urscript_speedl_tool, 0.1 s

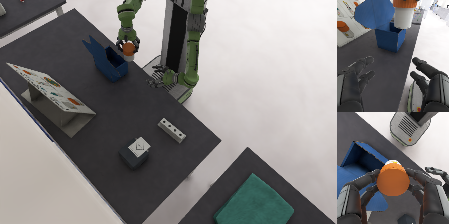R -123 1146 982, 0 100 0, 100 0 -9, 52, tips 19 -33 146, 18 35 146, -18 35 146, -18 -34 146. L 16 1273 892, -85 41 34, 37 0 93, 85, tips 19 51 147, 18 -50 147, -18 -50 147, -18 51 147. Base. Camera 1372, 8 89 46, 100 -9 0

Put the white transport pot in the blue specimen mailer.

speedl(in_tool([0.000, 0.000, 0.000, 0.00, 0.00, 0.00]), a=5) # right
rq_move(181) # right
set_thumb([0.000, 0.000, 0.000]) # right
set_index([0.000, 0.000, 0.000]) # right
set_middle([0.000, 0.000, 0.000]) # right
set_ring([0.000, 0.000, 0.000]) # right
speedl(in_tool([0.000, 0.000, 0.000, 0.00, 0.00, 0.00]), a=5) # left
rq_move(82) # left
set_thumb([0.000, 0.000, 0.000]) # left
set_index([0.000, 0.000, 0.000]) # left
set_middle([0.000, 0.000, 0.000]) # left
set_ring([0.000, 0.000, 0.000]) # left
set_base([-0.012, -0.008, -0.01])
